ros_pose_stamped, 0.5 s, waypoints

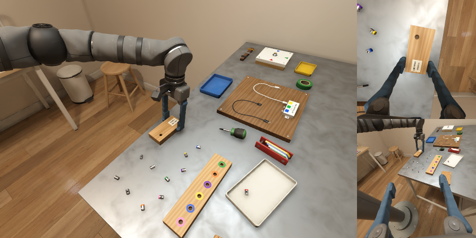R 350 -223 1057, 37 80 -48, 90 -43 -3, 124. L 651 292 826, -13 -6 -99, -43 91 0, 59. Camera 514 -181 1319, 23 68 -70, 93 -36 -5
right_pose: {position: {x: 0.3497, y: -0.2231, z: 1.0568}, orientation: {x: -0.731, y: -0.453, z: -0.425, w: 0.283}}
right_gripper: {position: 0.1240}
left_pose: {position: {x: 0.6514, y: 0.2918, z: 0.8257}, orientation: {x: 0.217, y: -0.974, z: 0.014, w: 0.068}}
left_gripper: {position: 0.0590}

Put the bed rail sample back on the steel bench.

left_pose: {position: {x: 0.6515, y: 0.2921, z: 0.8244}, orientation: {x: 0.218, y: -0.974, z: 0.013, w: 0.063}}
left_gripper: {position: 0.0899}
